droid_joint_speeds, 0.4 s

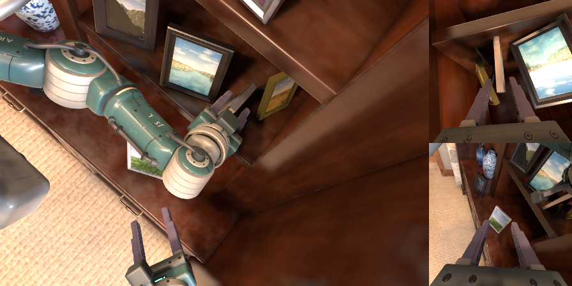R joints 58 40 -52 91 -72 78 -74, 350 -45 450, -12 75 -64, 93 32 20, 45. L joints 71 -2 -66 56 4 -107 77, 517 159 468, 50 66 -56, -69 69 19, 37. Torso joints 622. Camera 352 -85 1048, 19 28 -94, 98 -9 17

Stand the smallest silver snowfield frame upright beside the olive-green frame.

[0.00, 0.00, 0.00, 0.00, 0.00, 0.00, 0.00, 0.44, 0.24, -0.10, 0.15, 0.06, 0.13, -0.21, -0.22, 0.20, 0.000]
